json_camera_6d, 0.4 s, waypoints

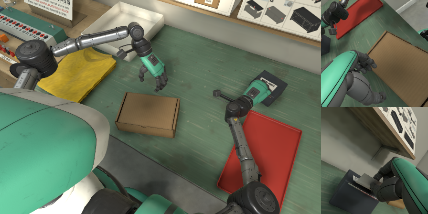R 415 -78 903, 60 -5 80, 47 -79 -40, 0, tips 15 48 121, 16 55 125, 7 44 64, -10 41 57, -21 40 52. L -44 -94 885, -19 53 82, -83 -53 15, 60, tips 15 -9 124, 21 -84 126, 3 -85 126, -12 -85 121, -27 -87 109. Base. Camera 838, -6 -56 -83
{"right": {"position": [0.415, -0.078, 0.903], "rotation": [-0.651, -0.612, 0.450, 0.466, -0.789, -0.399], "gripper": 0.000, "thumb": [0.015, 0.048, 0.121], "index": [0.016, 0.055, 0.125], "middle": [0.007, 0.044, 0.064], "ring": [-0.010, 0.041, 0.057], "little": [-0.021, 0.040, 0.052]}, "left": {"position": [-0.044, -0.094, 0.885], "rotation": [-0.520, 0.657, -0.546, -0.832, -0.534, 0.150], "gripper": 0.060, "thumb": [0.015, -0.009, 0.124], "index": [0.021, -0.084, 0.126], "middle": [0.003, -0.085, 0.126], "ring": [-0.012, -0.085, 0.121], "little": [-0.027, -0.087, 0.109]}, "base": [0.000, 0.000, 0.000]}

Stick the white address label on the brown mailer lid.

{"right": {"position": [0.376, -0.082, 0.850], "rotation": [-0.658, -0.606, 0.446, 0.459, -0.793, -0.400], "gripper": 0.000, "thumb": [0.020, 0.075, 0.104], "index": [0.025, 0.015, 0.097], "middle": [0.006, 0.045, 0.063], "ring": [-0.010, 0.042, 0.056], "little": [-0.022, 0.042, 0.050]}, "left": {"position": [-0.044, -0.094, 0.885], "rotation": [-0.520, 0.658, -0.545, -0.832, -0.534, 0.150], "gripper": 0.060, "thumb": [0.015, -0.010, 0.124], "index": [0.021, -0.084, 0.126], "middle": [0.004, -0.085, 0.126], "ring": [-0.012, -0.085, 0.121], "little": [-0.027, -0.086, 0.109]}, "base": [0.000, 0.000, 0.000]}
